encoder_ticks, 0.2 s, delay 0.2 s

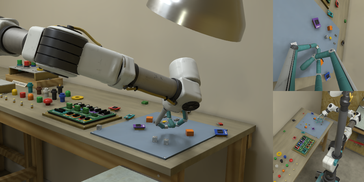R joints 96 98 -111 82 -38 59 145, 496 -525 41, 45 54 -71, 89 -21 41, 34, tips 0 -13 200, -38 -22 123, -10 7 201. Torso joints 281. Base. Camera -448 -1244 418, 72 66 -22, 67 -74 2
3139,3164,779,2983,1611,2716,3700,34,0,-13,200,-38,-22,123,-10,7,201,281,0,0,2048

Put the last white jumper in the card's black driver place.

3146,3145,806,3050,1539,2730,3352,19,0,-7,198,-38,-22,123,-4,-2,198,281,0,0,2048
